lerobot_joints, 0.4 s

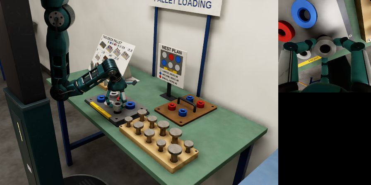R joints 42 -12 136 38 -103 127, 290 -101 891, 0 0 -100, -89 -45 1, 48, tips 0 -31 152, 29 17 152, -28 16 152. Torso joints 712. Base. Camera -387 -977 1511, 62 65 -45, 73 -68 1
{"j1.pos": 41.9, "j2.pos": -12.4, "j3.pos": 136.3, "j4.pos": 37.6, "j5.pos": -103.5, "j6.pos": 127.3, "grip.pos": 32, "thumb_x.pos": 0.0, "thumb_y.pos": -31.3, "thumb_z.pos": 151.6, "index_x.pos": 28.9, "index_y.pos": 16.7, "index_z.pos": 151.8, "middle_x.pos": -27.9, "middle_y.pos": 16.1, "middle_z.pos": 151.8, "t1.pos": 712.0, "forward.pos": 0.0, "left.pos": 0.0, "turn_left.pos": 0.0}

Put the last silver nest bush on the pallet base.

{"j1.pos": 41.7, "j2.pos": -13.1, "j3.pos": 135.6, "j4.pos": 38.5, "j5.pos": -103.0, "j6.pos": 126.0, "grip.pos": 22, "thumb_x.pos": 0.0, "thumb_y.pos": -9.8, "thumb_z.pos": 142.7, "index_x.pos": 0.4, "index_y.pos": 0.0, "index_z.pos": 137.0, "middle_x.pos": 0.1, "middle_y.pos": 0.1, "middle_z.pos": 137.7, "t1.pos": 712.0, "forward.pos": 0.0, "left.pos": 0.0, "turn_left.pos": 0.0}
